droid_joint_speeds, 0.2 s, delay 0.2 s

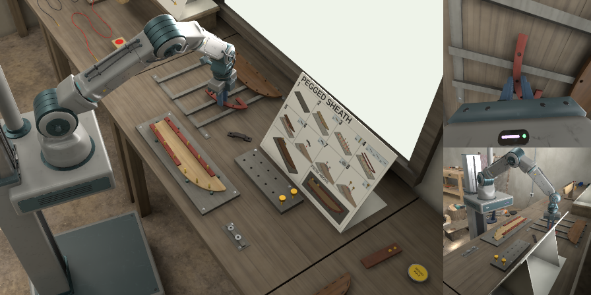R joints 2 58 27 86 -33 44 -85, 624 152 825, 0 0 -100, 85 53 0, 16. Torso joints 553. Base. Camera 128 -1191 2190, 23 62 -75, 94 -35 -1

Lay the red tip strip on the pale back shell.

[0.06, -0.18, 0.07, 0.06, 0.06, 0.12, -0.04, 1.00, 0.000, 0.000, 0.000, 0.00]
